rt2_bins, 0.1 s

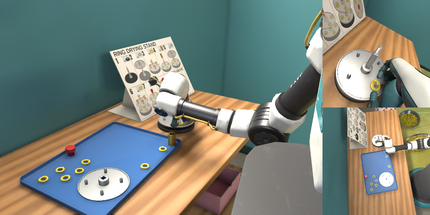R 441 -525 24, 17 -6 -98, -31 -95 0, 19, tips 17 23 107, 17 70 108, 6 44 69, -10 41 62, -22 40 56. Base. Camera 137 380 502, 36 -85 -39, -92 -39 0

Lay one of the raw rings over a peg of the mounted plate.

0 129 130 132 129 129 133 204 128 128 128 128 128 128 128 128 130 128 128 130 128 128 128 128 128 128
